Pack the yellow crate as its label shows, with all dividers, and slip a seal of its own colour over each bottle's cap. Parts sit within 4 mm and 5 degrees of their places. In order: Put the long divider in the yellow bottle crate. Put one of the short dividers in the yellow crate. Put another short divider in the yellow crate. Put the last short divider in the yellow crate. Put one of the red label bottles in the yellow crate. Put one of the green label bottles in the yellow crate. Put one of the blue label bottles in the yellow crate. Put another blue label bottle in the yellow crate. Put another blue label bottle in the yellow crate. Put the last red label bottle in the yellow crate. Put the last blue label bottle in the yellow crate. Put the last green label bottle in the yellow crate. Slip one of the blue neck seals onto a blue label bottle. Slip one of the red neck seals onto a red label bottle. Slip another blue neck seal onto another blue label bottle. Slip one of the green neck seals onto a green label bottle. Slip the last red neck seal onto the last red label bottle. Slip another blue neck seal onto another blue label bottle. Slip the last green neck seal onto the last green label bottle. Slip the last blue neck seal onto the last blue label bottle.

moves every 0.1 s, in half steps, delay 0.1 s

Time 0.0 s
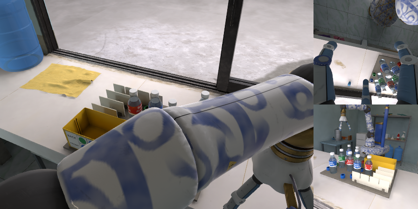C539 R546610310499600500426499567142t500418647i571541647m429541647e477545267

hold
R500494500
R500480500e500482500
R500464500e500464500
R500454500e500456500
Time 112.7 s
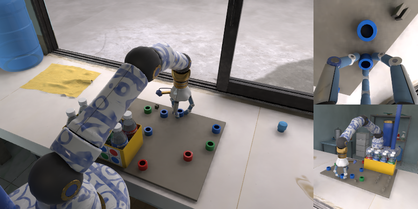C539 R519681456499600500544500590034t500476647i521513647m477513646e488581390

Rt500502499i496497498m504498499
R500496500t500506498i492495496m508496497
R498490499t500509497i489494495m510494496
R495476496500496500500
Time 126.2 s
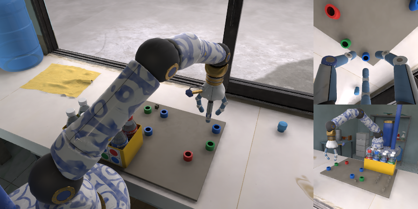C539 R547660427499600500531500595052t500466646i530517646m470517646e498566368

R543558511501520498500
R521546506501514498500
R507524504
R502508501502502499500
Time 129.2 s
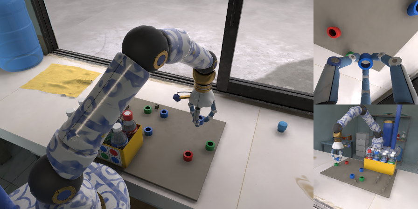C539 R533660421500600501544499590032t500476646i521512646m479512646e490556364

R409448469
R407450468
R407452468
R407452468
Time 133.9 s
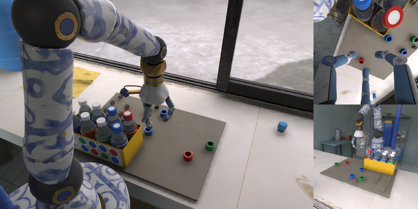C539 R499640401498600499544501590052t500466646i529517646m471517646e462535346

R603540512
R600544513e580540526
R598546513
R597552512
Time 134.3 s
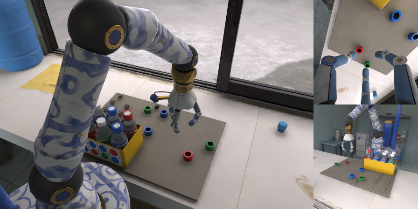C539 R518648403498600499543501590052t500466646i529517646m471517646e475541351

R590558513
R584564513
R572568511501500496500
R548564506
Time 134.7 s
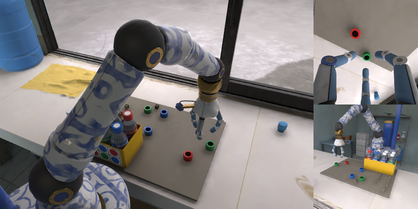C539 R538660406498600500543501590052t500466646i529517646m471517646e491553357

R525550506
R510526503
hold
hold
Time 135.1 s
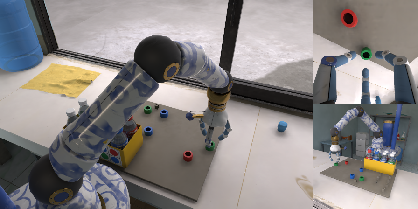C539 R545671407499600500544501590052t500466646i530517646m470517646e498561360

hold
hold
R499518502t500502500i498499500m502499500
R499536502t500504500i496498500m504498500
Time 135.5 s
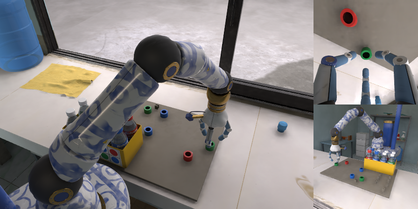C539 R545671407500600500544500590052t500466646i529517646m471517646e498561360

R500542500
R498540499t500504500i496498500m504498500
R500526500t500504500i496498500m503498500
R500514500i496498500m503498500
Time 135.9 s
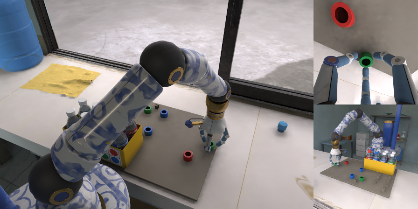C539 R545680407499600500544500590043t500471646i525515646m475515646e500565362

Rt500504500i496498500m503498500
Rt500504500i496498500m503498500
Ri496498500m503498500
Rt500504500i496498500m504498500
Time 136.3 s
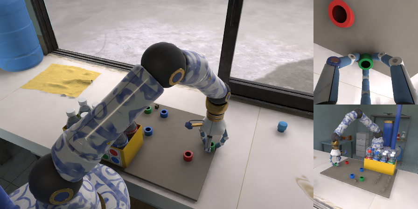C539 R545681407500600500544500590034t500475646i521513646m478513646e501566362

Rt500501500i498498499m502499499
Rt500504498i494496497m506496497
R500496500t500507497i490494495m510494495
R500490500t500508497
R496474501
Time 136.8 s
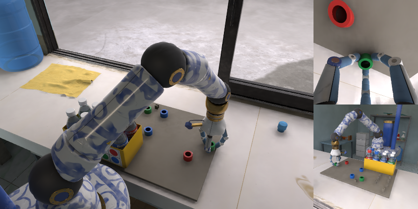C539 R545681407500600500544500590032t500476646i520512646m479512646e501566362

R487458500
R465440498
R440426497
R424426496
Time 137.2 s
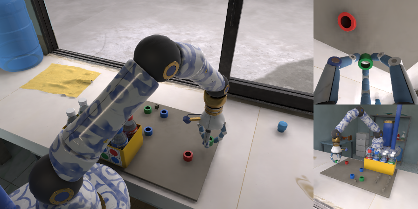C539 R541672407500600500544500590031t500476646i520512646m479512646e496559360

R416432496
R411440496
R407442497
R405446496
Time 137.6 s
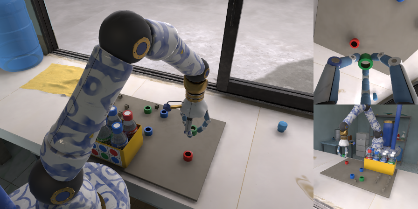C539 R524657406500600500544499590031t500476646i520512646m479512646e481546355

R403450496
R403452496
R402454498
R401454497
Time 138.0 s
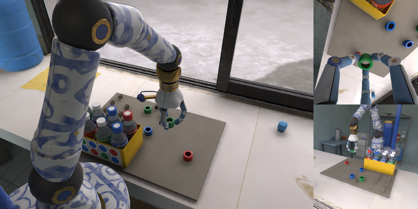C539 R500645405501600500544500590031t500476646i520512646m479512646e462535347

R399456497
R397458496
R397462496
R397464496
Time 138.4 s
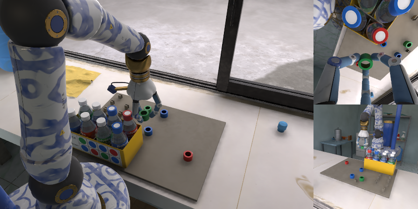C539 R478635404501600500544500590031t500476646i520512646m479512646e447531339

R397468496
R399474497
R404482498
R425496498
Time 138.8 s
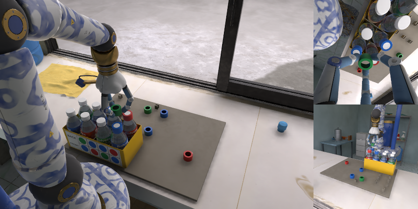C539 R456629403501600500544500590031t500476646i520512646m479512646e437530332

R448508499
R475510501
hold
hold
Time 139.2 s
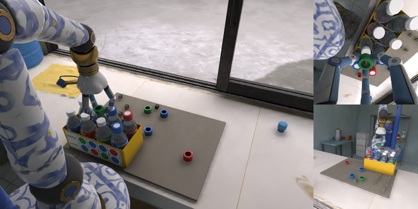C539 R447630403500600500544500590031t500476646i520512646m479512646e436530331

hold
R500516500499500502500
R499530502497502503500
R501534502
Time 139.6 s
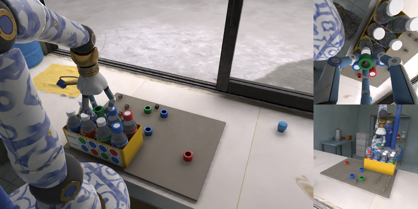C539 R447633403499600499544501590031t500476646i520512646m479512646e438530334

R502532501499500502500
R501526498
R500522500
R500520500
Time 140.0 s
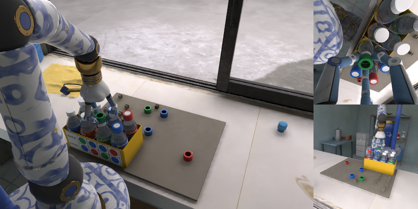C539 R447639403498600498544503590031t500476646i520512646m479512646e441531337

R500518500
R500512500
R500508500
hold
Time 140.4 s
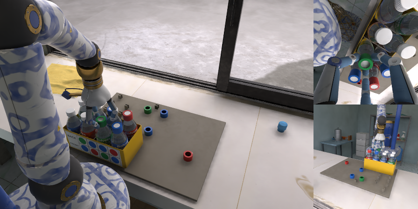C539 R447642403498600498544503590031t500476646i520512646m479512646e443531339

hold
hold
R500502500t500504498i495497498m504497498
Rt500500501i499500500m501500500
R500500500t500499500i501500500m499500500
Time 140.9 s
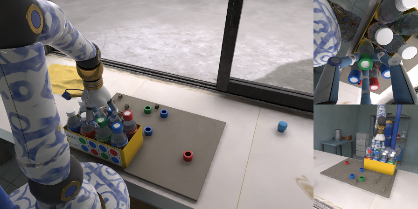C539 R447643403498600498544503590032t500476646i520512646m479512646e443531339

R500494500t500498500i502501500m499501500
R500476500i502501500m498501500
R504456499t500497500i502501500m498502500
R526454495500502500500t500493500i507504500m493504500
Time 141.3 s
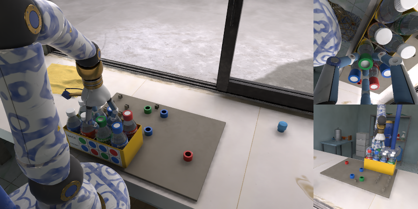C539 R447641403498600498544503590036t500474646i522513646m477513646e442531338

R554464493500504500500t500493500i507504500m494504500
R582480491500506500500
R597496490501508498500
R602510489499508498500t500499500
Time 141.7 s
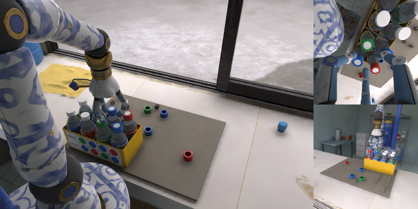C539 R458633402497600499547502588050t500467646i528516646m471516646e440530334

R602518489499508498500
R603522489501510498500
R602528489501510498500
R602534489501510498500
